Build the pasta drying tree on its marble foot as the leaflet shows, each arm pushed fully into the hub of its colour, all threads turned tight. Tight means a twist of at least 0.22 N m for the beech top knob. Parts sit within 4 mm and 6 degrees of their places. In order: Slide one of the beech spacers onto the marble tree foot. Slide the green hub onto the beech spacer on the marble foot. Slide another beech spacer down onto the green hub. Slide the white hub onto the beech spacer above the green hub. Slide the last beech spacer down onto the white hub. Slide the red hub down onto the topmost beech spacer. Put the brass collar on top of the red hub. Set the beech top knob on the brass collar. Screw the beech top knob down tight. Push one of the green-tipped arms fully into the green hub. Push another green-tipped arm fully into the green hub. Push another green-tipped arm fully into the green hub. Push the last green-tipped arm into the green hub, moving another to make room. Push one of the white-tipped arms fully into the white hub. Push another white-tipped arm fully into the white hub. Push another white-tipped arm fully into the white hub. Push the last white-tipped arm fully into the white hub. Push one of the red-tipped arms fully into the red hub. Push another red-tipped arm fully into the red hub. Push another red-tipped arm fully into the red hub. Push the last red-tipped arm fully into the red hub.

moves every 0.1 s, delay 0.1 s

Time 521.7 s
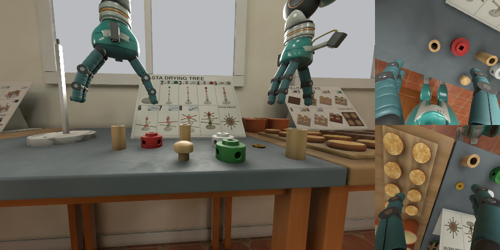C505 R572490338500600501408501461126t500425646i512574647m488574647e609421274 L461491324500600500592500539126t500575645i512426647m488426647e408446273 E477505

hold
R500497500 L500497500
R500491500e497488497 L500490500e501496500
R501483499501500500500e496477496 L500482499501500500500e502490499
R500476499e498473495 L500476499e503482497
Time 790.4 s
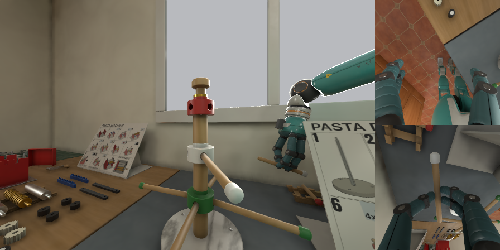C500 R570529350470595501492499400008t500488644i512512646m488513646e624458286 L421517273501600500586500551126t500575645i512426647m488426647e384465209 E469500

R445486507510466505500
R444485507511466505500e476502526
R444486506512466505500e474499524
R444485505513465506500
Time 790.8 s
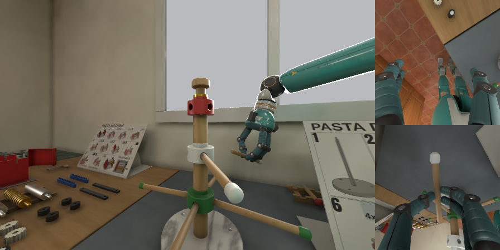C500 R545523353464593499543515411008t500488644i512512646m488513646e615459298 L421516274501600500586500551126t500575645i512426647m488426647e384465209 E469500

R445484502514464506500
R446485500516463507500
R447486497517461508500
R452489493518461508500
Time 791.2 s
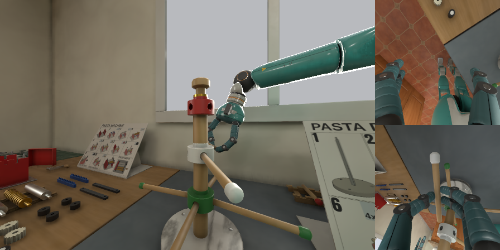C500 R520516354457590497580536452008t500488644i512512646m488513646e602460308 L421516273501600500586500551126t500575645i512426647m488426647e384465209 E469500

R469495490515469507500
R485501489511479505500
R495502493506489503500
R498501496502495501500
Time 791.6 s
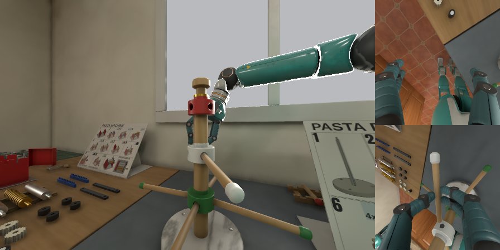C500 R505513351451587495587549502008t500488644i512512646m488513646e596462312 L421516274501600500586500551126t500575645i512426647m488426647e384465209 E469500

R499501499501498501500
hold
R501500500500500500500
hold
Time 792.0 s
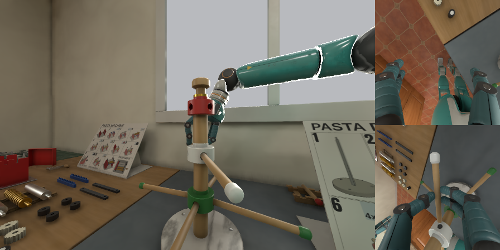C500 R505514350450587494586550508008t500488644i512512646m488513646e596463312 L421516273501600500586499551126t500575645i512426647m488426647e384465209 E469500

hold
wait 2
R501501495500502500500
R503501489500503500500
R503500489
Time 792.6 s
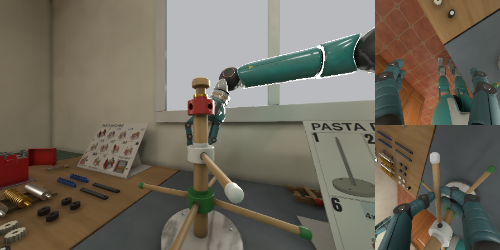C500 R505514348450587495586550506008t500488644i512512646m488513646e597463312 L421517273501600500586499551126t500575645i512426647m488426647e384465209 E469500

R502500492
R500501494
R500500497
R500500498
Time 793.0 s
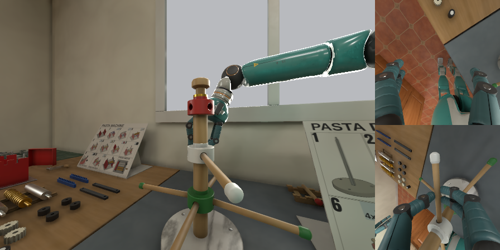C500 R506514345450587496586550505008t500488644i512512646m488513646e599462310 L421516273501600500586499551126t500575645i512426647m488426647e384465209 E469500

hold
hold
hold
R500500495499500499500
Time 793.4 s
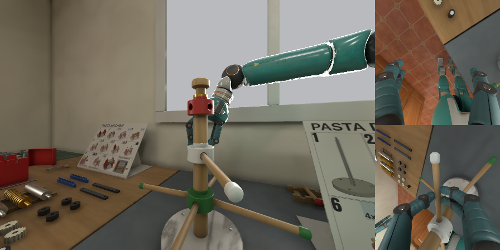C500 R506514344450587496586550505008t500488644i512512646m488513646e600462310 L421516273501600500586499551126t500575645i512426647m488426647e384465209 E469500

R500501490498499499500e500496499
R500501491498499500500
R500500493498499500500
hold
